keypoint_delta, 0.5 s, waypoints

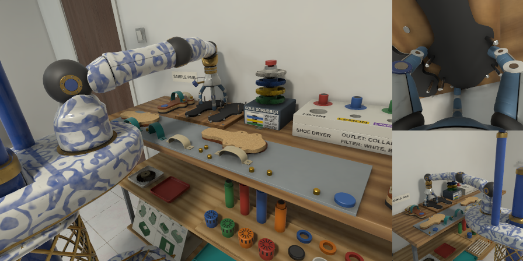R 51 339 1099, 0 100 -1, 2 1 100, 122, tips 0 -69 148, 60 34 147, -59 33 147. Base. Camera 370, -4 40 92, 99 10 0

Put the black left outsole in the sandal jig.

R500500500500499485500499516t500492500i507504500m493504500 B500500500
